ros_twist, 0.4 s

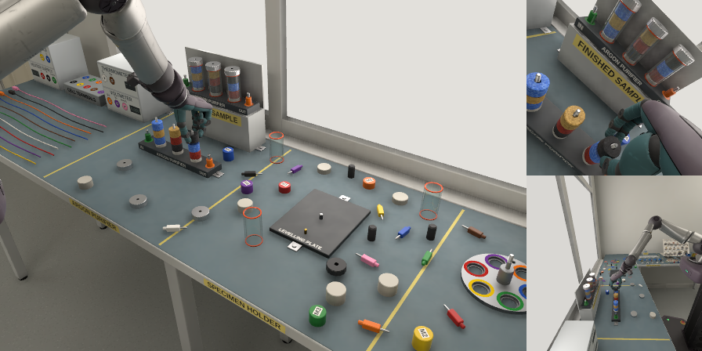R 620 155 96, 0 0 -100, 93 37 0, 23, tips 15 26 124, 24 64 125, 6 64 125, -10 43 56, -22 42 50. Base. Camera 103 -806 665, 51 66 -55, 78 -63 -4

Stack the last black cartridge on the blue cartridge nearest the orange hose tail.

twist: {linear: {x: -0.001, y: 0.000, z: -0.004}, angular: {x: 0.00, y: 0.00, z: 0.00}}
gripper: {position: 0.035}
thumb: {thumb_x: -0.001, thumb_y: -0.035, thumb_z: 0.004}
index: {index_x: 0.001, index_y: 0.025, index_z: 0.002}
middle: {middle_x: 0.000, middle_y: 0.031, middle_z: 0.005}
ring: {ring_x: 0.000, ring_y: -0.003, ring_z: 0.005}
little: {little_x: -0.001, little_y: -0.001, little_z: 0.003}
cmd_vel: {linear: {x: 0.000, y: 0.000}, angular: {z: 0.000}}
